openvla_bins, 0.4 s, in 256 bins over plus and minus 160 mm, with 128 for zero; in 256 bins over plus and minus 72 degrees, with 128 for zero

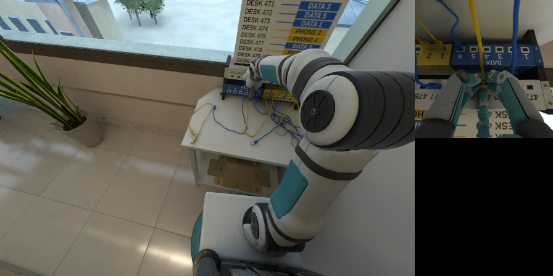R 244 -311 767, 16 -17 97, -46 -88 -8, 17, tips 0 -15 146, 13 -6 146, 9 9 146, -13 17 145, -11 -6 146. Base. Camera 616, 0 -59 -81

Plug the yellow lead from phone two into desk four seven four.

129 122 129 128 128 128 0 128 127 128 130 128 129 128 129 129 127 130 129 127 128 129 128 128 128
